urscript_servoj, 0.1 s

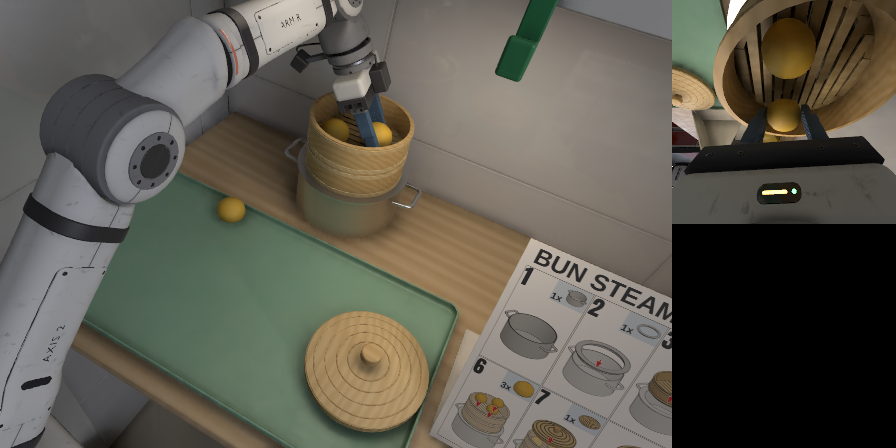R joints -4 37 53 -26 83 76, 735 -50 994, 15 -43 -89, 94 33 0, 48. Torso joints 288. Camera 145 -322 1432, 62 33 -72, 58 -80 13
servoj([-0.0716, 0.6496, 0.9184, -0.4611, 1.4497, 1.3289])
rq_move(143)
set_torso([0.288])

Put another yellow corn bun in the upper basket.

servoj([-0.0712, 0.6402, 0.9927, -0.4647, 1.3901, 1.3573])
rq_move(144)
